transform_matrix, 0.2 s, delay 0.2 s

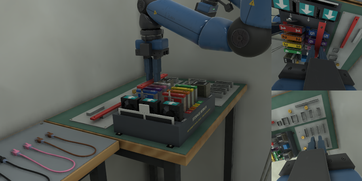R 456 -244 237, 34 -2 -94, -7 -100 0, 13. L 475 119 137, 0 0 -100, 100 0 0, 17. Base. Camera 48 850 352, 54 -79 -29, -84 -55 -7
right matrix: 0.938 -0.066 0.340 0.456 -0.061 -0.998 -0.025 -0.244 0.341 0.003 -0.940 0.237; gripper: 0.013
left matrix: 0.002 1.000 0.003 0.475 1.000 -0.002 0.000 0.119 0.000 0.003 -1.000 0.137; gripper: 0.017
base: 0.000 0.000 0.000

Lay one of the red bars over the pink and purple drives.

right matrix: 0.938 -0.066 0.340 0.455 -0.061 -0.998 -0.025 -0.244 0.341 0.002 -0.940 0.237
left matrix: 0.002 1.000 0.003 0.474 1.000 -0.002 0.000 0.119 0.000 0.003 -1.000 0.135; gripper: 0.000
